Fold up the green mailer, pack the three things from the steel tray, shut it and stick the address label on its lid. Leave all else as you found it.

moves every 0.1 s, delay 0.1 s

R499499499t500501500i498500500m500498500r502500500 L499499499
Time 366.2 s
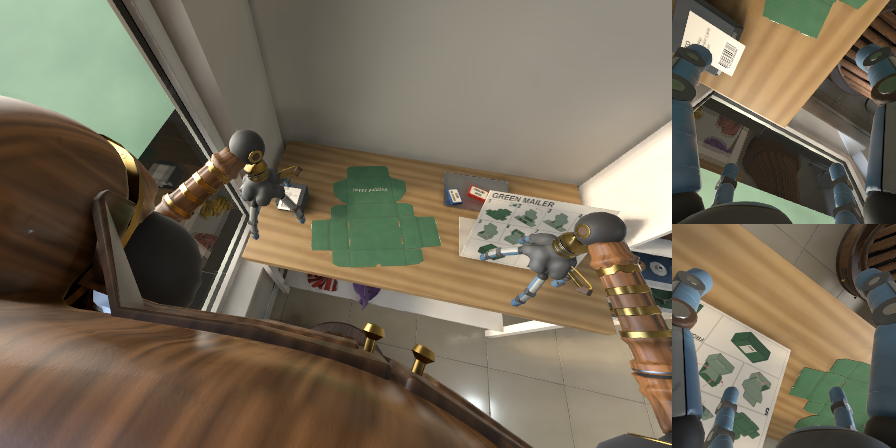C562 R644700312500600500409500541196t500390679i609500679m500609679r391500679e641634207 L446688366500600500591500459195t500610679i610500679m500390679r390500679e370639298 E523562

Rt500504501i493500502m500493502r507500502
Rt500522506i486500504m500486504r514500504 L500500499
Rt500522506i486500504m500486504r514500504
Rt500522505i486500503m500486503r514500503
Rt500525503i486500503m500486503r514500503
Rt500529499i486500502m500486502r514500502
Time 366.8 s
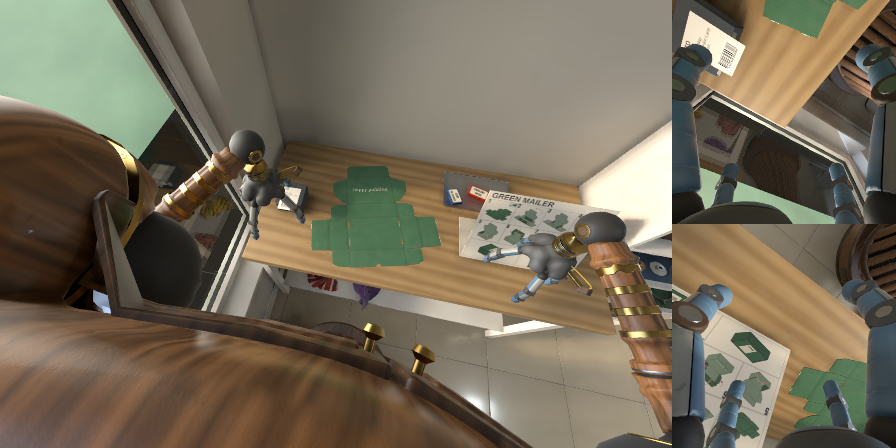C562 R644700312500600500409500541161t500413685i594500683m500594683r406500683e641634208 L446688366500600500591500459195t500610679i610500679m500390679r390500679e370639298 E523562

Rt500529498i486500502m500486502r514500502
Rt500528495i485500501m500485501r515500501
Rt500527493i486500501m500486501r514500501
Rt500526490i486500500m500486500r514500500
Rt500525488i486500499m500486499r514500499
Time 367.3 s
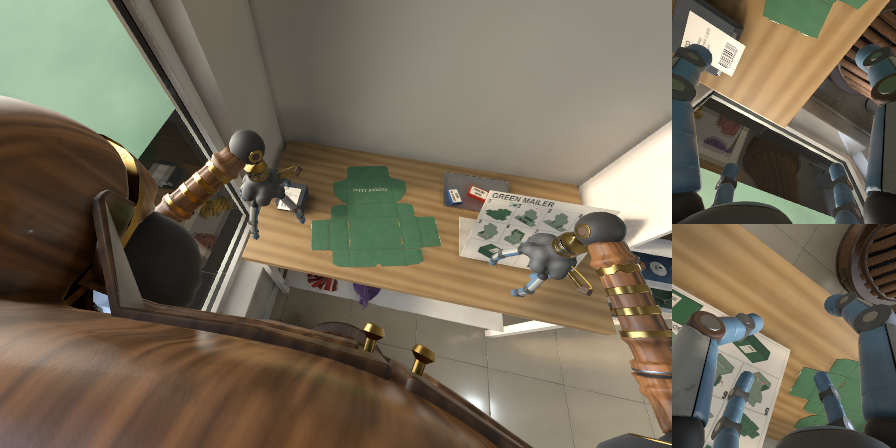C562 R644700312500600500409500541095t500458682i573500686m500573686r427500686e641634208 L446688366500600500591500459195t500610679i610500679m500390679r390500679e370639298 E523562

Rt500520491i486500499m500486499r514500499
Rt500516493i486500499m500486499r514500499
Rt500514494i486500498m500486498r514500498
Rt500514493i486500497m500486497r514500497
R500499498t500514493i486500497m500486497r514500497
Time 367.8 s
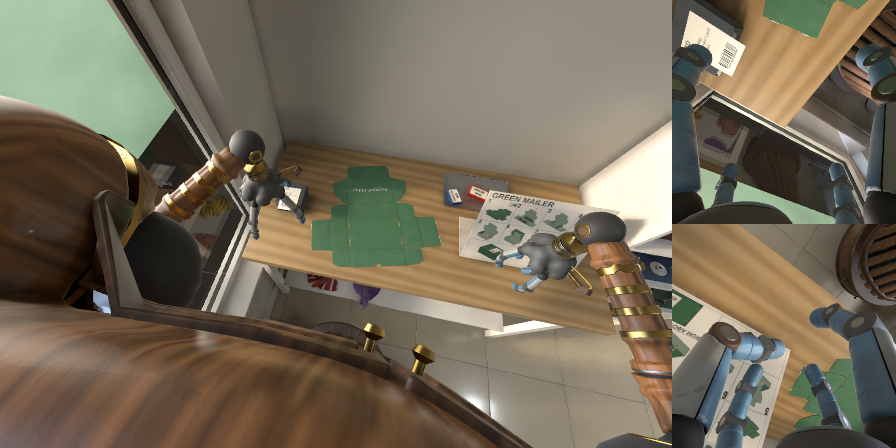C562 R644700312500600500409500541042t500490668i552500684m500552684r448500684e641634208 L446688366500600500591500459195t500610679i610500679m500390679r390500679e370639298 E523562

Rt500514491i487500496m500487496r513500496
Rt500516484i488500497m500488497r512500497
R499499499t500516485i490500497m500490497r510500497
Rt500515486i494500499m500494499r506500499
Rt500513484 Lt500502498i499500499m500501499r501500499
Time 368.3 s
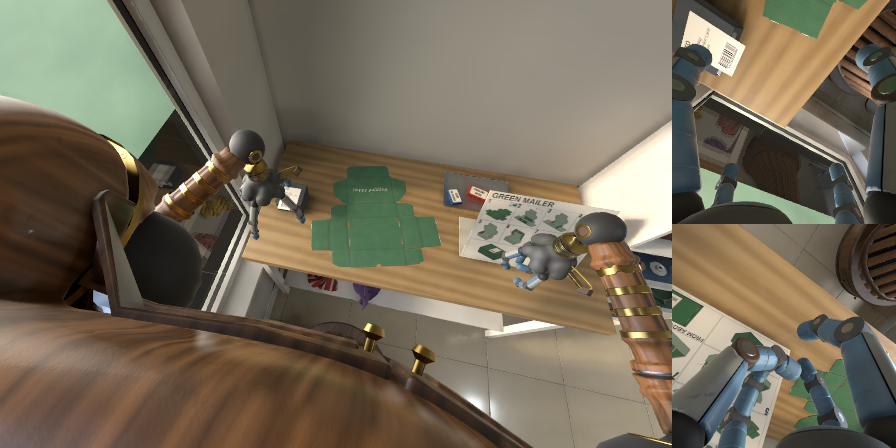C562 R644700312500600500409500541000t500514650i533500680m500533680r467500680e641634207 L446688366500600500591500459195t500610679i610500679m500390679r390500679e370639298 E523562

Rt500513484 Lt500485505i486500504m500514504r514500504
Rt500510485 Lt500478507i486500504m500514504r514500504
Rt500506489 Lt500478507i486500504m500514504r514500504
Rt500503493 Lt500478504i486500503m500514503r514500503
Rt500501495 Lt500478503i486500503m500514503r514500503
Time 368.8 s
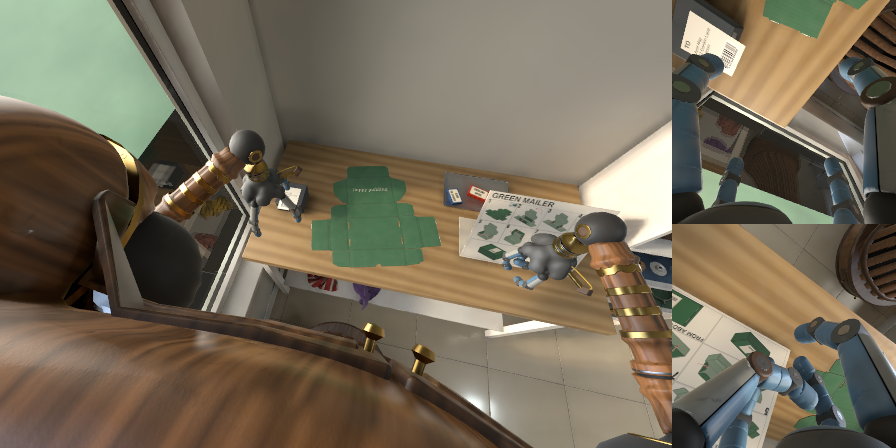C562 R644700312500600500409500541000t500533627i530500679m500530679r470500679e641634207 L446688366500600500591500459167t500590685i597500682m500404682r403500682e370639298 E523562

Rt500501496 Lt500478502i486500502m500514502r514500502
Lt500479500i486500501m500514501r514500501
Lt500482500i485500501m500515501r515500501
Lt500485500i486500500m500514500r514500500
Rt500500501 Lt500487500i486500500m500514500r514500500
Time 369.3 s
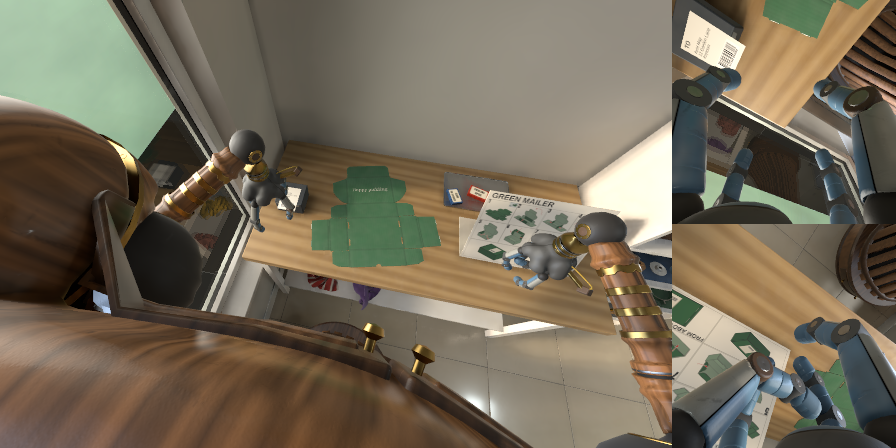C562 R644700312500600500409500541000t500534621i530500679m500530679r470500679e641634207 L446688366500600500591500459113t500558687i576500685m500424685r424500685e370639298 E523562

Lt500485499i486500499m500514499r514500499
Lt500485499i486500499m500514499r514500499
Lt500484497i486500498m500514498r514500498
Lt500484497i486500498m500514498r514500498
L499499498t500483495i486500497m500514497r514500497
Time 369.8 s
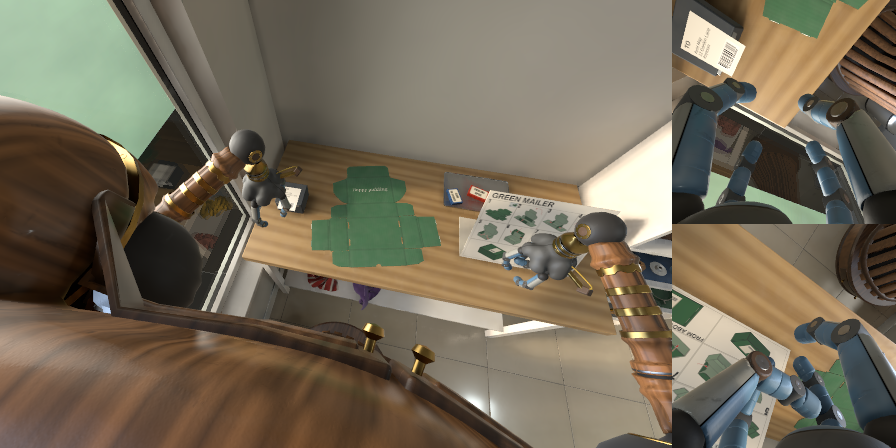C562 R644700312500600500409500541000t500534622i530500679m500530679r470500679e641634207 L446688366500600500591500459069t500535686i555500684m500446684r445500684e370639298 E523562

Lt500484495i487500497m500513497r513500497
Lt500486495i488500497m500512497r512500497
Li489500498m500511498r511500498
Li491500498m500509498r509500498
hold
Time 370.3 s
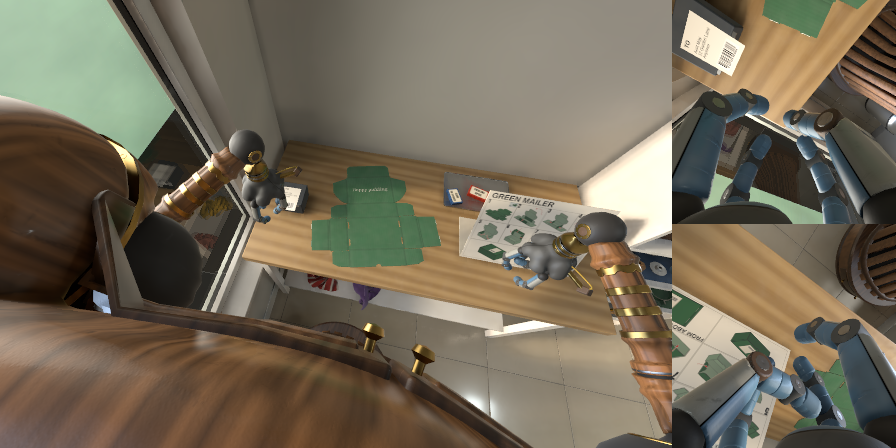C562 R644700312500600500409500541000t500534622i530500679m500530679r470500679e641634207 L446688365500600500591500459027t500511679i536500680m500465680r464500680e370639297 E523562

B496497506
Rt500500501 B486490521
Rt500501500 B475481538
Rt500500499 B468475549
B466473551
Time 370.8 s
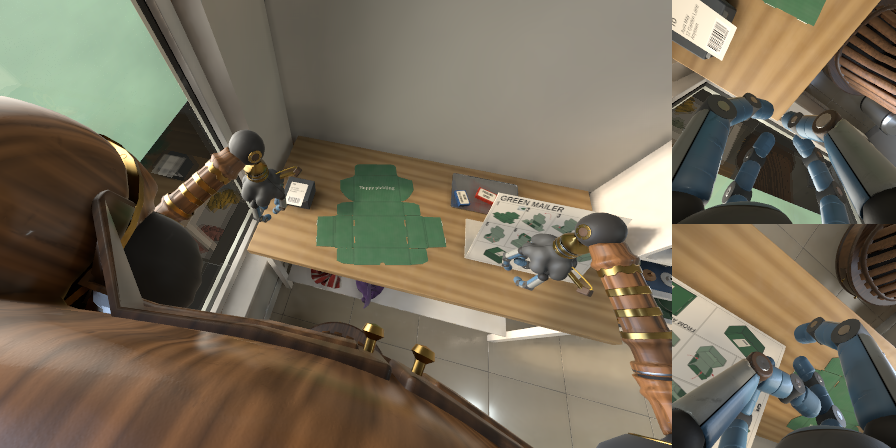C563 R644700310500600499409500541000t500534623i530500679m500530679r470500679e641634203 L445688364500600499591500459021t500510679i530500679m500470679r470500679e370639294 E523562

B470477544
B480485529
hold
Rt500500501
hold
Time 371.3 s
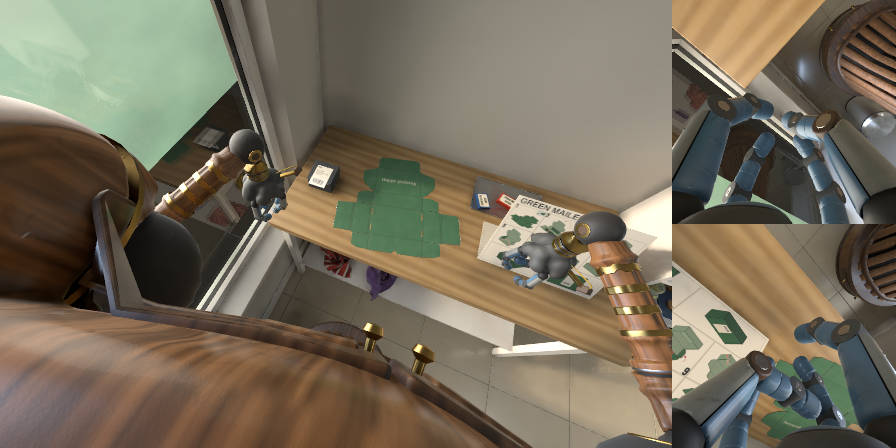C562 R644699314500600500409500541000t500534621i530500679m500530679r470500679e641634212 L446687368500600501591500459020t500510679i530500679m500470679r470500679e370639302 E523562

hold
hold
hold
L500497495
hold
